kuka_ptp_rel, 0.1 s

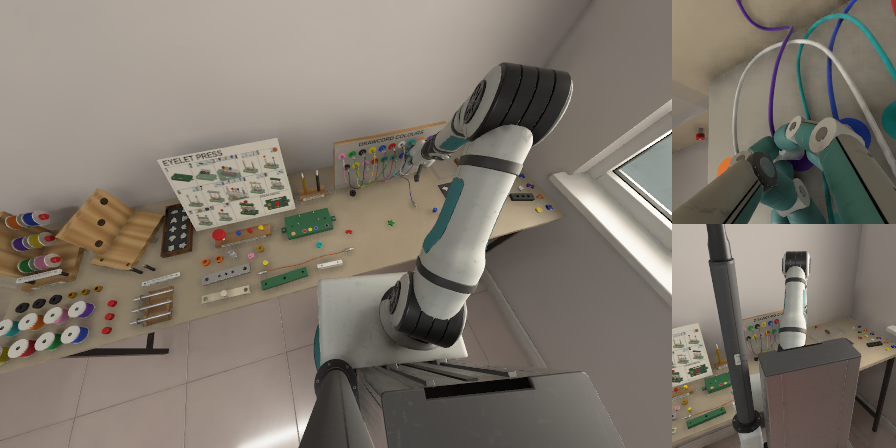R joints 23 37 107 89 11 -123, 685 -215 138, 61 -6 -79, 77 27 58, 34, tips 0 28 100, 7 -7 144, 19 17 145, -14 17 146, -8 -7 144. Torso joints 709. Base. Camera 1 179 837, 48 -4 -87, -8 -100 0

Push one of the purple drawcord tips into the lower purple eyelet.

GRIP(60.8)
SET_middle({middle_x 0.6, middle_y 1.4, middle_z -0.2})
SET_ring({ring_x -0.2, ring_y 1.9, ring_z -0.2})
